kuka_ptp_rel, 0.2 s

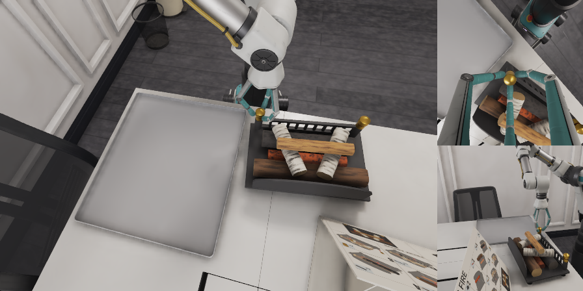R joints 135 19 -132 120 -67 51 164, 380 -16 109, 0 0 -100, -10 100 0, 26, tips 0 -19 199, 17 10 199, -17 9 199. Torso joints 263. Base. Camera 792 -65 694, -45 -10 -89, -9 99 -7

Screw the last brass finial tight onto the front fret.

PTP_REL {A1 -2.62, A2 1.44, A3 3.02, A4 -0.41, A5 -2.16, A6 3.21, A7 -19.71}
GRIP(27.6)
SET_thumb({thumb_x 0.0, thumb_y -1.2, thumb_z 0.1})
SET_index({index_x 1.7, index_y 1.1, index_z 0.1})
SET_middle({middle_x -1.7, middle_y 1.1, middle_z 0.2})
